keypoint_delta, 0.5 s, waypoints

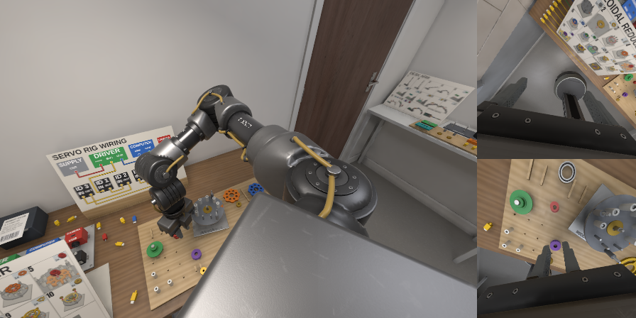R -190 618 321, 0 100 0, 44 0 90, 24. L -588 308 -159, 0 100 0, 50 0 87, 110. Base. Head -60 42. Camera 752, 0 67 74, 100 0 0

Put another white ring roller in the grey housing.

R466555373497499495502499504 L501500500 B500500500
